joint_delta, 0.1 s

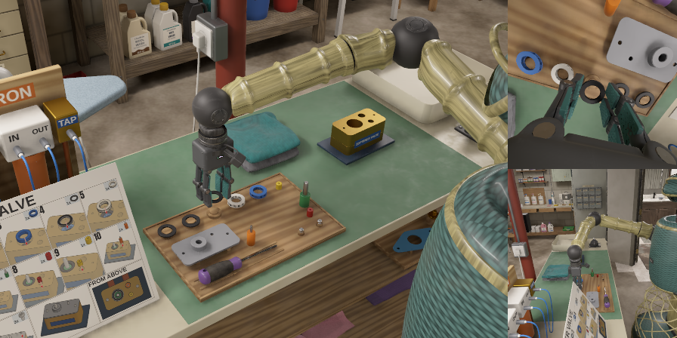R joints 105 16 75 94 104 79 -103, 723 115 77, 0 0 -100, 4 100 0, 40. Torso joints 521. Base. Camera -243 816 1043, 61 -52 -60, -63 -77 3

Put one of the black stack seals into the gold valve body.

R513506507501512512494495 B500500500
